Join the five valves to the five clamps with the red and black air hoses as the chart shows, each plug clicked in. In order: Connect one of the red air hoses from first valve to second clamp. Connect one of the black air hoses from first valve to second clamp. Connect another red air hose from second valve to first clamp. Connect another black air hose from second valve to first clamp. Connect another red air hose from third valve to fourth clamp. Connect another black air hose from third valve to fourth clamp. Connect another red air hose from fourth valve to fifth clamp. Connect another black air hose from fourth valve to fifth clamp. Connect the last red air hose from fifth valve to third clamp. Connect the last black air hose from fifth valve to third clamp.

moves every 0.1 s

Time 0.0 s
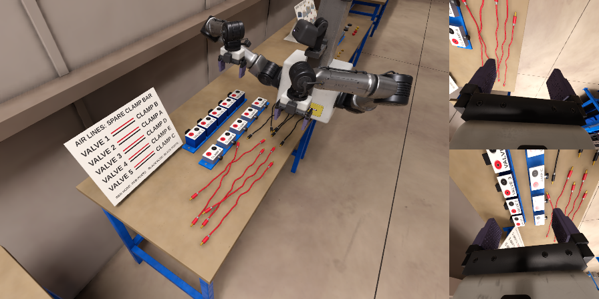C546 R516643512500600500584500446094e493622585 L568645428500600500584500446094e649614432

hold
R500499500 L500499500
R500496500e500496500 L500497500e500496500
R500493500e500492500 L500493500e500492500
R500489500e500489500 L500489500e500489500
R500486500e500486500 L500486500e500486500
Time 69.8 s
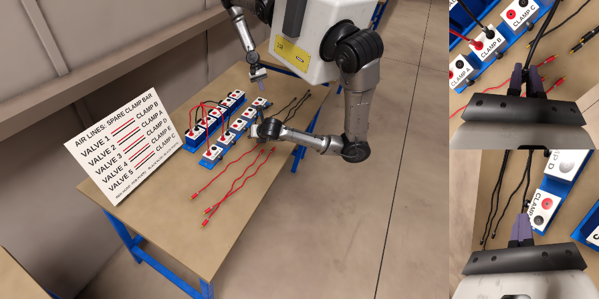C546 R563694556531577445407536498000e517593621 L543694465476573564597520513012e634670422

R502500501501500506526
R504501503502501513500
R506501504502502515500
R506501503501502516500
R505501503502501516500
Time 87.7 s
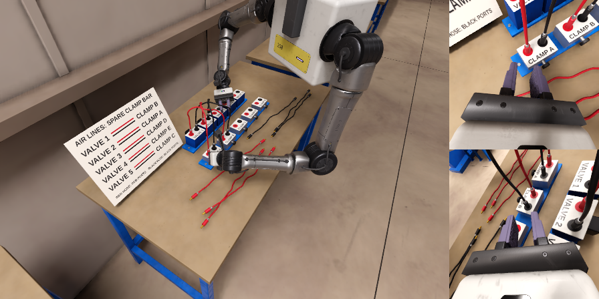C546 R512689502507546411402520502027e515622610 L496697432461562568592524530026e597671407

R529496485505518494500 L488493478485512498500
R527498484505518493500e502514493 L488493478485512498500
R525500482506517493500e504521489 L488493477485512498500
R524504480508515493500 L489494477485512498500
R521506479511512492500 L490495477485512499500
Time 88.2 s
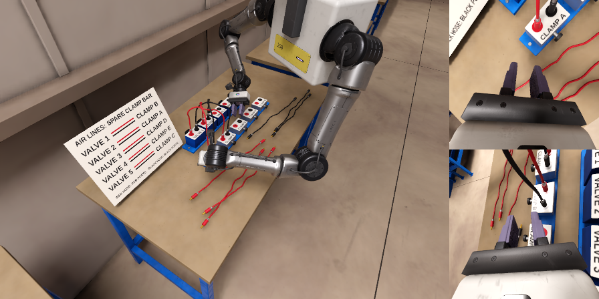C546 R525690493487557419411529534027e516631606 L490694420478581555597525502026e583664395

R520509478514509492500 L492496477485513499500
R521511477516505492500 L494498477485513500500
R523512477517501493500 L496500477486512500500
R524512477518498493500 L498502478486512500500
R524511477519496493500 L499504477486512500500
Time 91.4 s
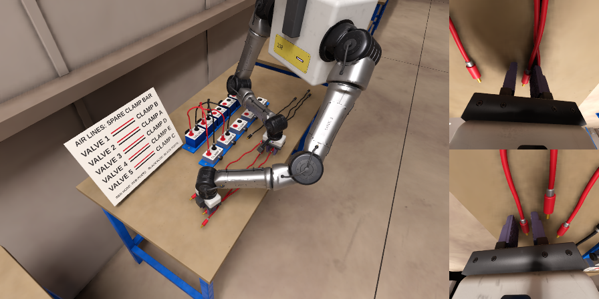C546 R567720463506599509416500555027e527670531 L493719382500600500563500422027e572651379

hold
hold
R500502500500500500474 L500503500500500500474
hold
hold
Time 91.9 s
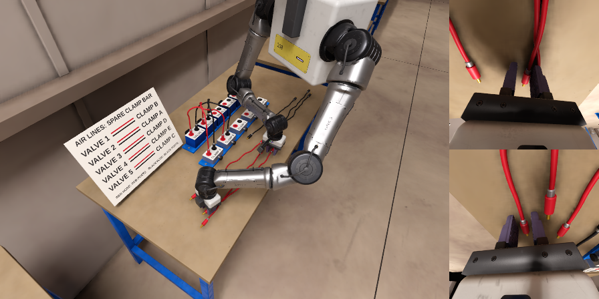C546 R567720463505599508416500555027e527670531 L493719382501600500563499422027e571651379

hold
hold
hold
hold
hold
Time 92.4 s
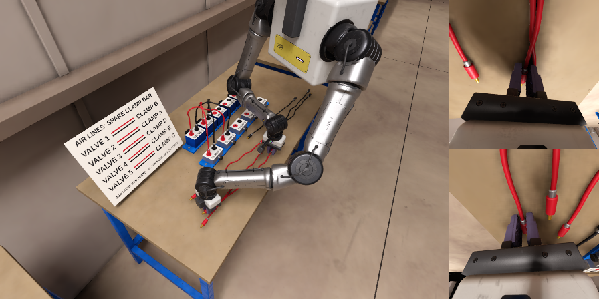C546 R567720463506599508416500555013e527670531 L493719382501600500563499422013e572651379

R500500501 L500501503
R500495501 L500497503
R500489501 L500491501
R499487500496499499500 L502488499502498501500
R497489501491499499500 L505486497505495502500
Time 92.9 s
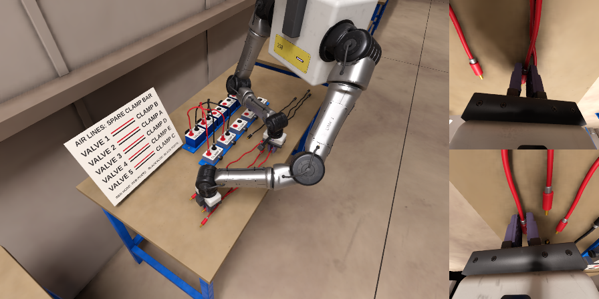C546 R567717463506600506416502554013e526670532 L494716382500600501564501423012e573651378

R494489504488498498500e491497523 L510485496508493502500
R493487507485497498500 L513482496509491503500
R489485510483497498500 L517481496510489502500
R486484513482497498500 L520480497512489502500e528497485
R482483518481497499500 L523480500512488501500
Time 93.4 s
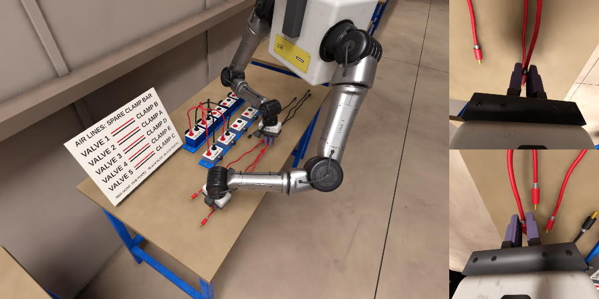C546 R562709467510597479414519547013e518666548 L501707380494598517575516436012e585650371

R479483521480497500500 L526481502512488500500
R475483527481497501500 L528484509513487500500
R472484531482497502500 L528486516514487499500
R471486533482497504500 L527490523514487498500
R470487534483496505500 L525493528514487497500
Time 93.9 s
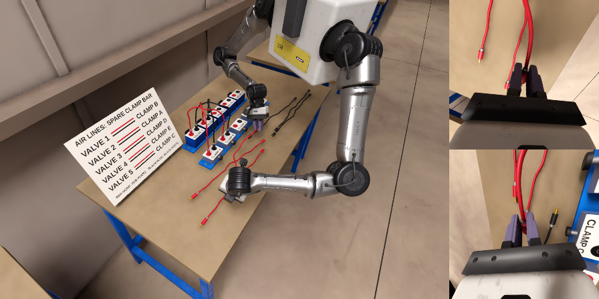C546 R549700481509585448411530534013e508651578 L516698386488592538588528461012e603651369

R470487534484495505500 L524496534514487497500
R470487533485494505500 L522498539514487497500
R470487530486493506500 L519500544515488497500
R470488527486492506500 L516501548515488497500
R471488524486491506500 L513501552515488497500
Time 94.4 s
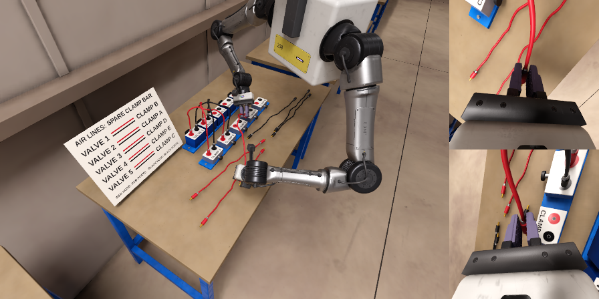C546 R533693498509569428405528514013e505627601 L526697408481580557595529491012e617657377

R471488522486490506500 L512500554515488498500
R471489520487490505500 L511499556516489498500
R472490519487490504500 L510499556516489498500
R474491517487490504500 L508499556515489498500
R476493516487489503500 L507498556515489499500
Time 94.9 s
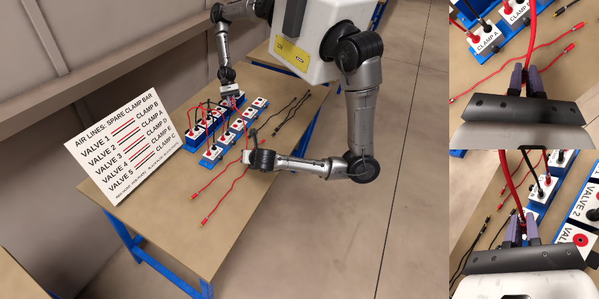C546 R518688509518551416402519491013e505611610 L532697437471563572595523519012e627665394

R478494515487488502500 L507498556515488499500
R479495514487488502500 L507498555515488500500
R482497513487488501500 L507498555515488500500
R484499511487488499500 L507497555514488501500
R483500509487487499500 L506497555513488502500
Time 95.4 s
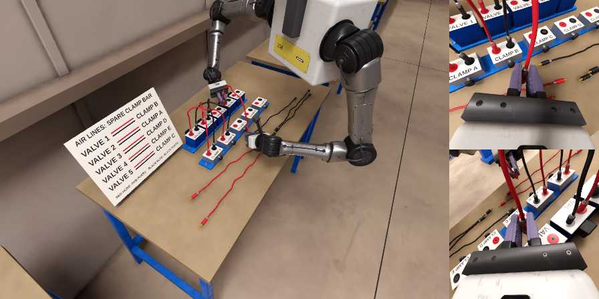C546 R507685516536530412407512466013e504610609 L535695467454542578588514544012e637669419

R484501508487487499500 L505496554513489502500
R485500505488487499500e488514485 L504494554512490503500
R485500503489486499500 L503493554511490505500
R485500500491485499500 L502493554509490505500
R488501498493485499500 L503494554509491505500
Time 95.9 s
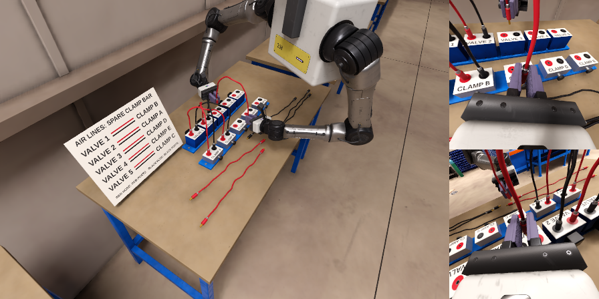C546 R499686519559512420419504441013e498618602 L537692496437522574577509563012e645666444

R491502496495484500500 L504496554508493503500
R494502495497484501500 L503499550507494502500e499491533
R498503494499485501500 L502503544506495500500
R500504494501486502500 L502507536505496499500
R502504495501489502500 L501509525503498499500
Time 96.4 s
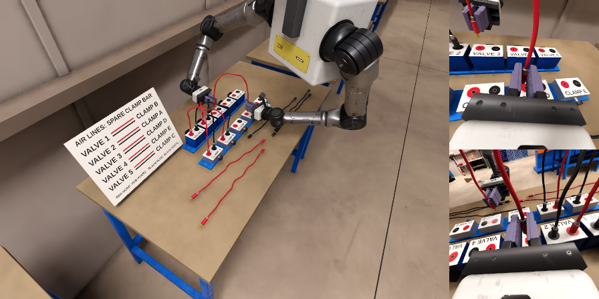C546 R496687517578509439438500421013e492624591 L538693521428511569569502572012e644662461

R502503497501492501500 L500509515502498499500
R502506499 L499508507501499499500
R501507500 L500508502
R500506500 L500506499
R500503499 L500503500
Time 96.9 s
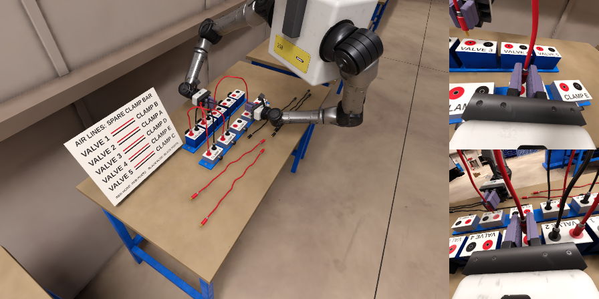C546 R497690516583510444444500417013e490626588 L538697525427510568568500573012e642661464

hold
hold
hold
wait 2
R499506501499500499500 L501506499502500503500
R499510501 L501510498505500505500
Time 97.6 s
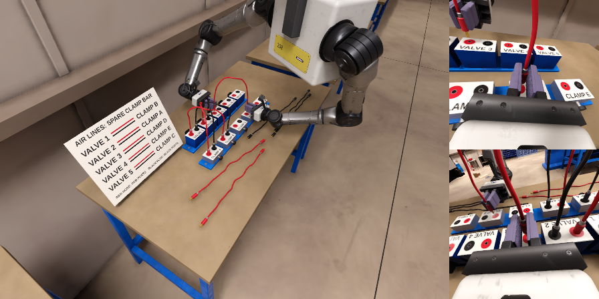C546 R496692516583509444444500417013e491627587 L539699525427507568568500573012e641661464

R500509500499500499500 L500508497504500504500
R500505500 L500505499
R499503500 L500503500
R499503500 L500503500
R500503500 L500503500
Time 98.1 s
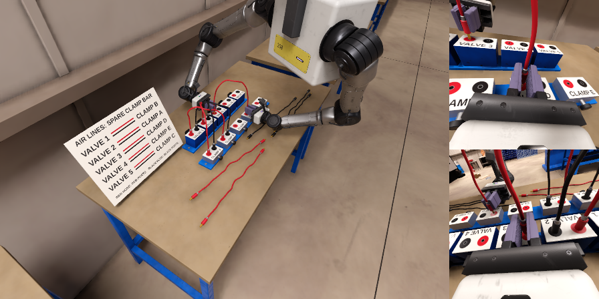C546 R496694516583508444444500417013e491629585 L539701524427504568568500573012e640661466

R501503500 L500503500
R500503500 L500503500
R500505500 L500505499
R500504500501500501500
hold
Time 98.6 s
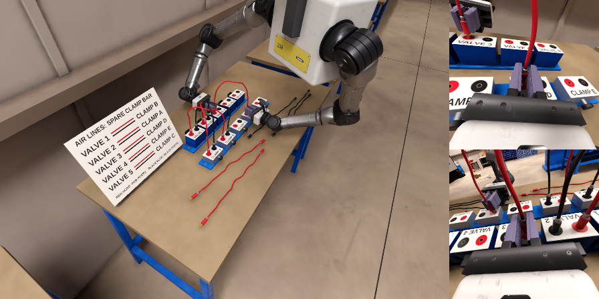C546 R496695516583508444444500417013e491630584 L539702525427503568568500573012e639661466

hold
R500504501 L501505499
R500507501 L501507499e498503495
R500508501 L501509499498500499500e497505492
R500509501502500501500 L501509498e497504492
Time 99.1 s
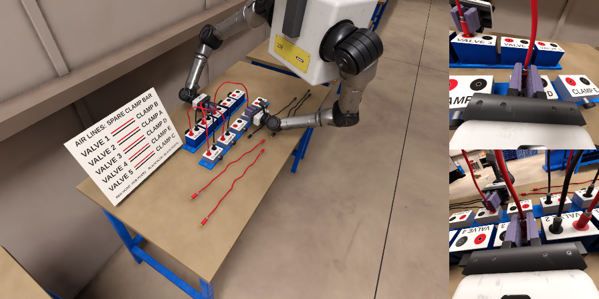C546 R496697516583508444444500417013e491631584 L539703525427503568568500573012e638662465

R501510501502500502500 L501510498498499498500e498503496
R501509501 L501511498
hold
hold
R500503501501500501500 L501503499499500499500
R500500500501500500500 L500500500500501500500
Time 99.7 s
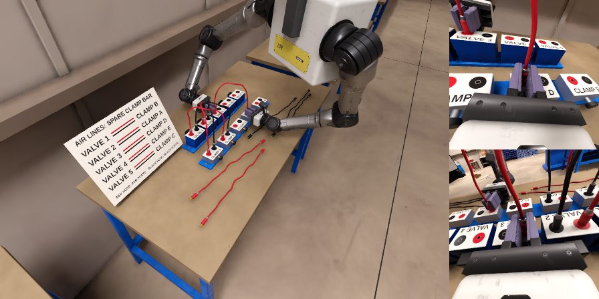C546 R496698516583508445444500417013e491632583 L538705525427503568568500573012e638663464

hold
R500500500500500500500 L500500500500500500500
hold
hold
R500500500500500500514 L500500500500500500514
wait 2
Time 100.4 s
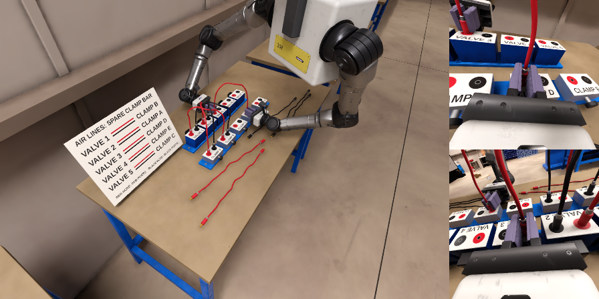C546 R496698516583509445444500417013e491632583 L538705525427503568568500573012e637663464

hold
hold
hold
R499500501 L501500499
R494498504 L505498495
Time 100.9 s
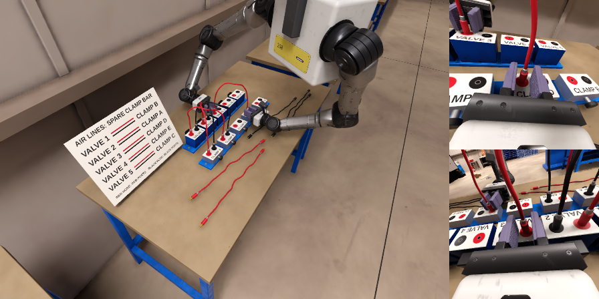C546 R496698516583508445444500417027e491631583 L539705525427503568568500573026e638663464

R489497508 L510497491
R490495510500504502500 L509498492498503501500
R496492512500508504500e504485520 L506499495495506502500
R503489519501512505500e509477531 L505499496492508503500
R509488525502514505500 L507498494491509503500
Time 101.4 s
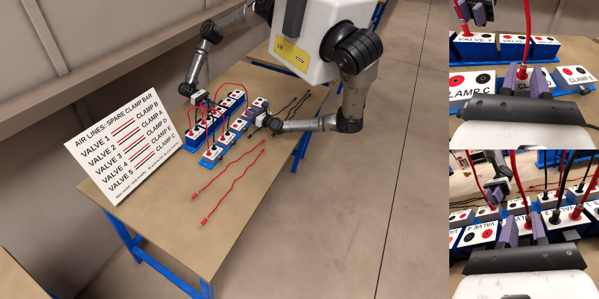C546 R493694522576513436436498423027e493625591 L542703521432506573573507568026e640665456

R520488531504516505500 L510498492490511504500
R530487532507516504500 L511497491489512505500
R539488530509515502500 L510497492488512505500
R545490524510514501500 L509497493488512505500
R550493516511513500500 L508497494488512504500
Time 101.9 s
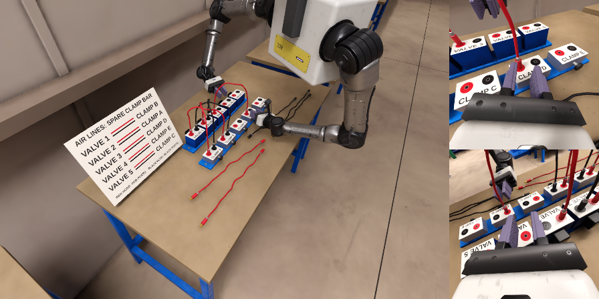C546 R510688537555527421417502444027e505606612 L548702517448518583584525548026e638669438

R553495509512512499500 L506498495488512503500
R554497503513511498500 L503498496487512502500
R553499499514510498500 L500499496485512501500
R553503495515509497500 L497498496484511500500
R552507493516508497500 L495496496483510499500
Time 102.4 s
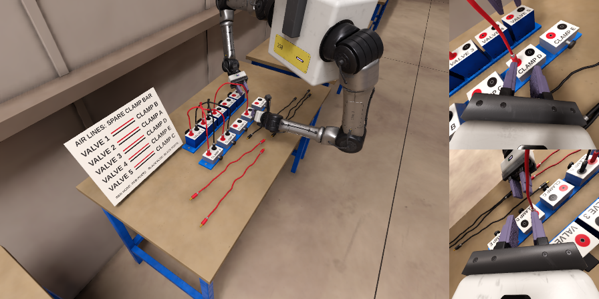C546 R539687539540545420408516464027e512597618 L549701515465538586591537520026e635670435

R551511492517506497500 L492494495483508499500
R552514493518504496500 L490492495482507499500
R552516494518502495500 L490491494481506499500
R552517496517502495500 L491491494481505499500
R551517497517504496500 L492492493482505499500
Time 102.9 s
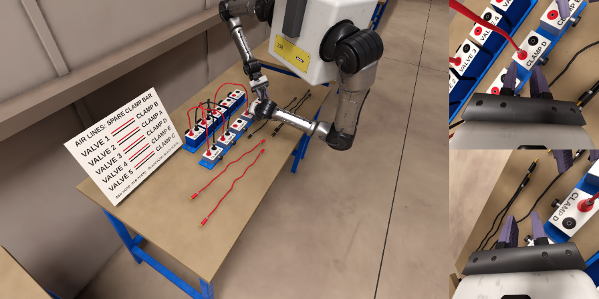C546 R566694535538566435408532479027e517610617 L544697512477566572593537496026e627672440

R551517499517505496500 L494493493482505499500
R549515502516507497500e528532496 L496494492482506499500
R546512506516509498500e532526498 L498498491482506499500
R544507511517510499500 L500501489482506500500
R541503516517510500500 L502505488483506499500e483503495
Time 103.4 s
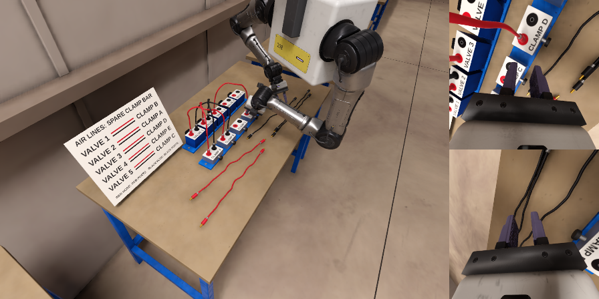C546 R592701537534581453408540503027e533625616 L542695507484586548592531475026e618673443

R538500521517510502500 L502507487484507499500e483503494
R534498524517510502500 L501509486485507499500e485503494
R532497527516509502500 L502511486485507499500
R529497529516509503500 L502512486485507499500
R525499530517509504500 L501513486485508499500
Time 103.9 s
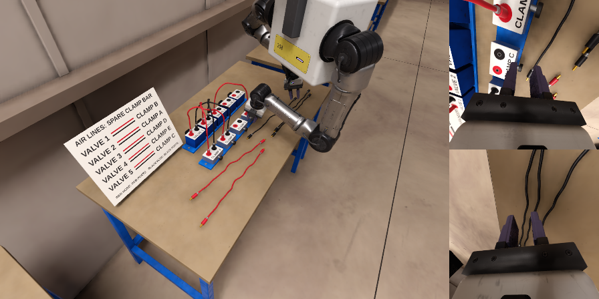C546 R610700550524594474410531531027e550625619 L543700500490597524588520456026e611674439

R521502530517508504500 L501514486485508499500
R516508530517508505500 L501515487485508499500
R510512530516507506500 L501514489486508499500
R503515526514506506500 L501513490488508499500
R497516521511505507500 L500511492491506499500
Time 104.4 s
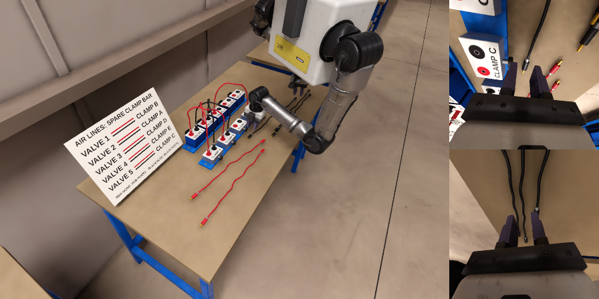C546 R617705566512599500414511549027e560625619 L544707493493600499580505440026e604675437

R495514515508504506500 L500508494494504500500
R496510511505502504500 L501505497496503500500
R497506506503501502500 L501503498497502500500
R498503502
R499502500
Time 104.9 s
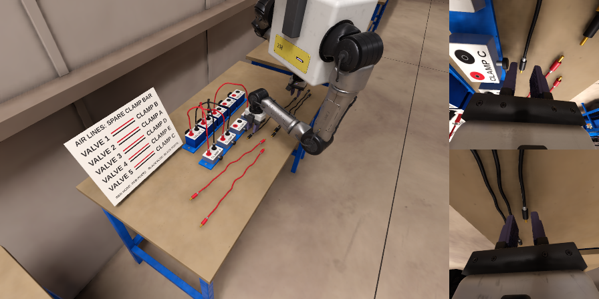C546 R615710571506599508415500553027e562626619 L544710491493599492577500436026e603675436

hold
hold
hold
R500500499 L499500499 B499500500
R499500497 L498500498 B497498501
R498500494 L497500495500501500500 B495496502
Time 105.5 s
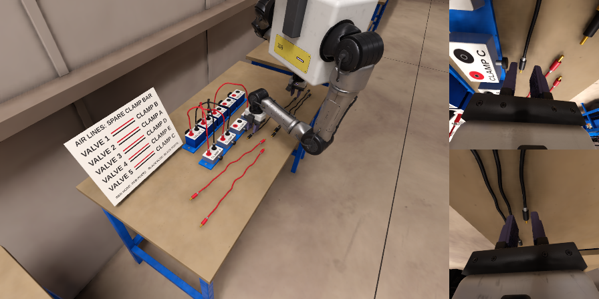C546 R615710571506599508415501553027e562626619 L544710491493599492577500436026e603675436

R496499493501501500500 L495500494 B492495503
R496499490 L494500491 B490494504
R496500488500501500500 L494500490e493499491 B489493504
R494500489 L492500491500501500500e493499491 B488493504
R494500488500501501500 L492500491 B488493504
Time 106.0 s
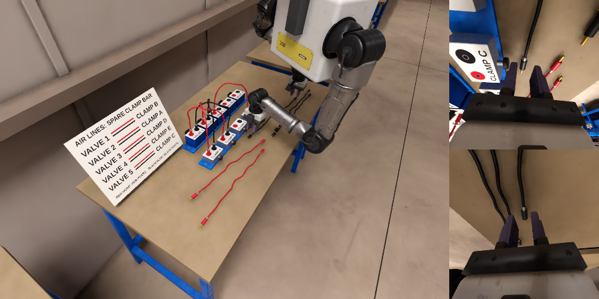C546 R615710571506599509415500553027e564628622 L544710491493599492577500436026e605675438

R497500489 L494500491500501500500 B489494504
R497500492500501500500 L495500493 B491495503
R497501493 L496500494 B494496502
L497500497
R499500499
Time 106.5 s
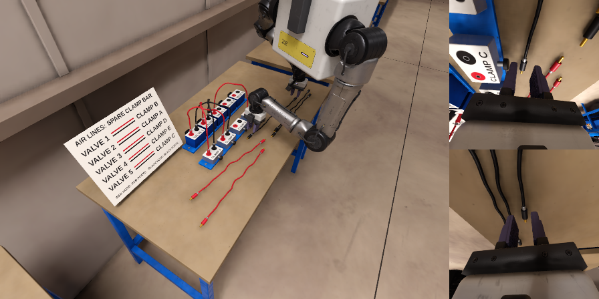C546 R615710571505599509416500554027e566630625 L544710492493599492577500436026e607674440

hold
hold
hold
hold
hold
R502506503500505500500 L498506498
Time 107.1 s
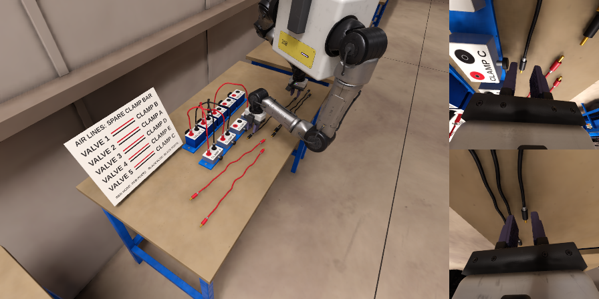C546 R615710571505599509416500554027e566630625 L544710491493599492577500436026e607674439

R503513506500510500500 L496513497
R502519505500508500500 L496518497
R500520501 L498520499
R500517499 L500517499
R501511500 L501512500
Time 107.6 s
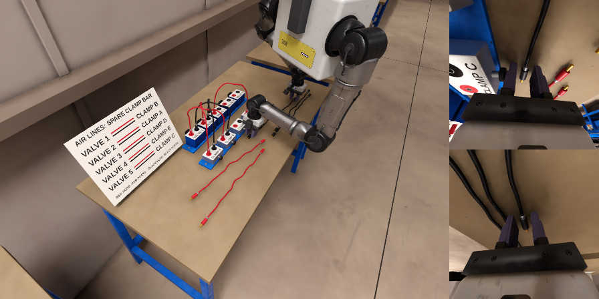C546 R616719573506599508421500562027e567632623 L543718490493599492577500436026e607675439

R500507501 L500507500
R499504500 L500504501
hold
hold
R500502500500500500474 L500502500500500500474
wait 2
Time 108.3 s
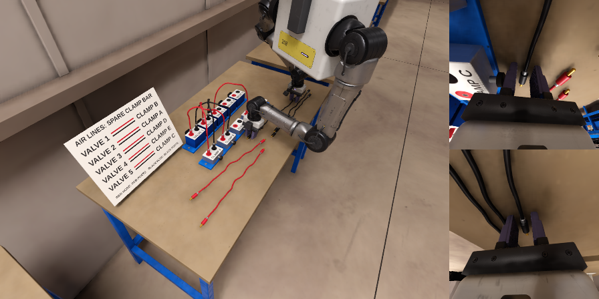C546 R616720573506599508421500562025e567633623 L543720490493599492577500436026e607674439

hold
R499502500
L500502500
hold
hold
R499499500 L500498500
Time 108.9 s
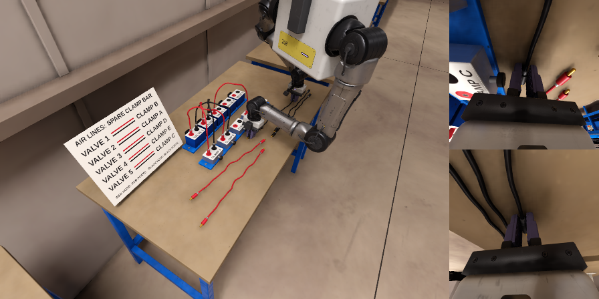C546 R616720573506599508421500562013e567633623 L543720490494599492577500436013e607675439

R499492500 L500492500
R498486501498499500500 L501487499502499500500
R496484504495497500500 L502486498505496499500
R491482506491495500500 L504486495508493498500e509500493
R487479507489493501500 L506484492511491498500
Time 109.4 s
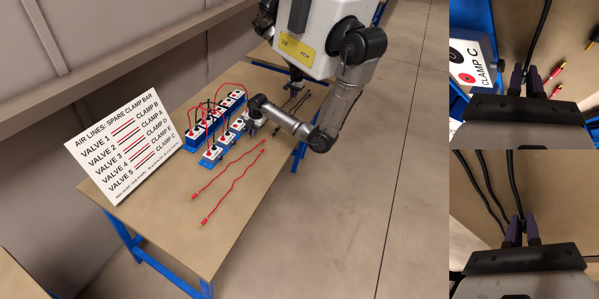C546 R613712575506600500418505557013e563628626 L544713489495600500581504442013e609675438

R481478507487491501500 L508483489512490498500
R477478507486490501500 L510482487513489498500
R471480506485489501500 L512482486514488498500
R467483504486487501500 L514483485515488498500
R463488501487486501500 L516486484514488498500
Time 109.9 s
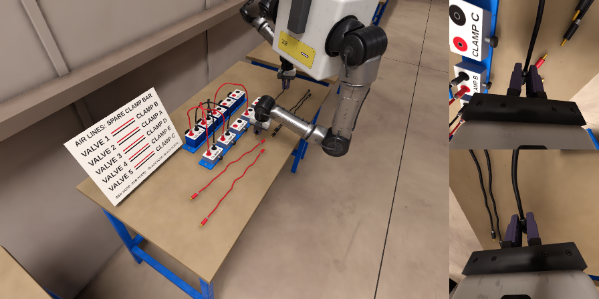C546 R599702577507597476408516536013e545613632 L551704481496597525592514463013e622674433

R459493499487486501500 L518488485513487499500
R455497497487486501500 L519490487513487499500
R453499496488485501500 L521492490514487499500
R452499495490484501500 L521494493514488499500e536489493
R452499494490484501500 L521495497514488499500e536488495
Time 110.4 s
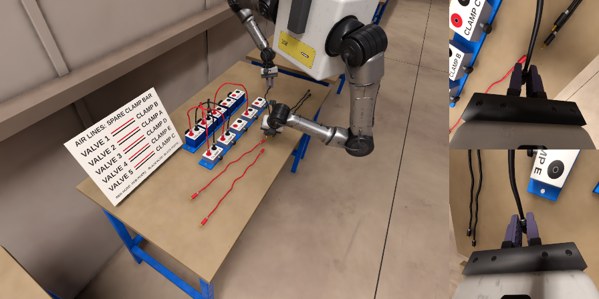C546 R574700575515590459402519505013e527600631 L561699476489588547598518489013e642670430

R454497494490484499500 L519495501515488499500
R457495494491484497500 L517496506515488500500
R460492494491484496500 L515496511515488501500
R465489493490485495500 L513497514515488502500
R469486492490486494500 L511497517515489502500
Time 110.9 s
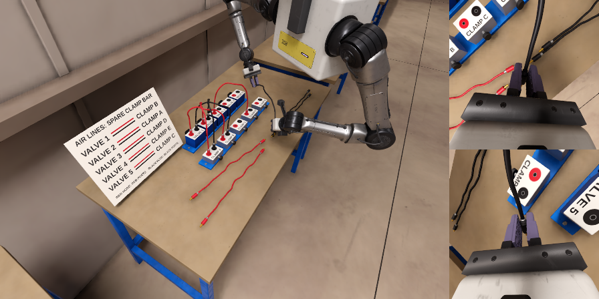C546 R553696572534580451406524474013e517588628 L569697481476572565597518516013e659663432

R470484491489486493500 L508498519515488502500
R470483490488487493500 L505498521514488502500
R470483490487488493500 L504498523514488503500
R469484489486489494500 L502499525514488504500
R467486488485490495500 L499499527514487504500
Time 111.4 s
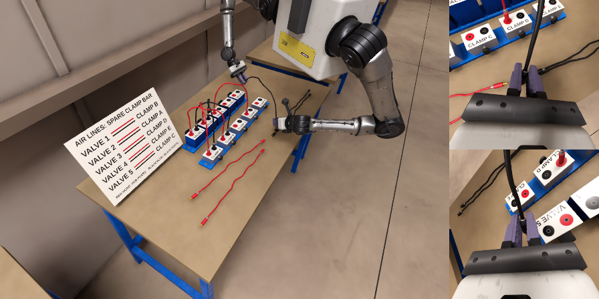C546 R537687567555563444418524448013e514584627 L572696493457551574590515542013e669656442

R464487485485491495500 L496499530513487504500
R462489484484492496500 L493499531512487505500
R461492480483493496500 L489498534512486505500
R460494476483493496500 L485497536512486506500
R461496471483494495500 L479495539511486507500
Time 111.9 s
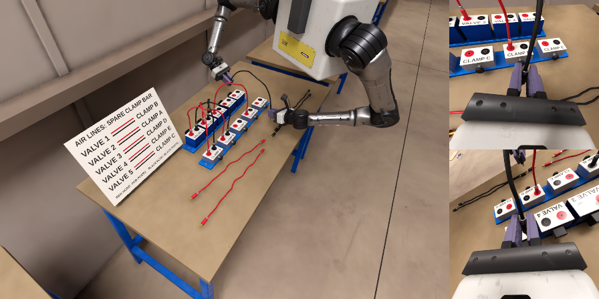C546 R516682556567540438429512431013e514597626 L566695511434529570575511566013e670654455

R464500465483495494500 L473492539509487507500
R470503459484494494500 L470492538508490506500
R476505455486493494500 L469495535508493504500
R483507454489493494500 L470499529507495502500
R490509458492492495500 L473503525507497501500
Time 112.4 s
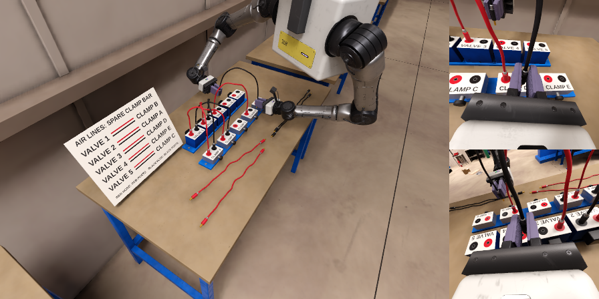C546 R502685534578516439438501421013e511625612 L550693529422514561563506578013e657660466

R496510467495492496500 L479506520506499500500
R500509476498494497500 L485506513505500499500
R502509486499496498500 L491506508503500499500
R502510494 L496508504
R501508499 L499507501
